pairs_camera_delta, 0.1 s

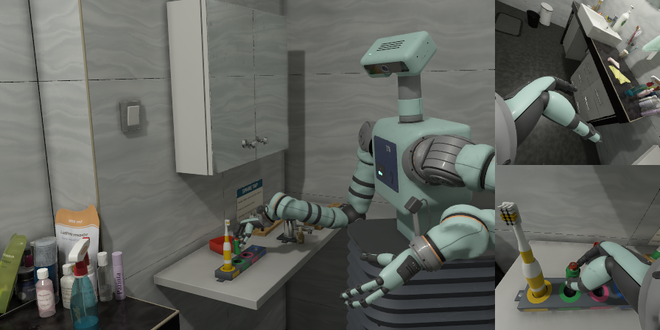R -34 265 1521, -47 86 -20, -60 -15 79, 11, tips 12 23 104, 13 55 105, 6 38 53. L 200 205 830, -65 25 72, 48 -60 64, 81, tips 13 10 103, 18 -89 104, 3 -89 105. Base. Camera 1401, -3 -98 -19

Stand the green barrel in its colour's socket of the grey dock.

R: position x=+0 y=+10 z=+0 rotation rx=-0.2 ry=-0.2 rz=-0.1 grip=-11 thumb thumb_x=+1 thumb_y=+10 thumb_z=-2 index index_x=+2 index_y=-10 index_z=-3 middle middle_x=+0 middle_y=+0 middle_z=+0 | L: position x=+0 y=+0 z=+0 | base forward=+0 left=+0 turn_left=+0.0
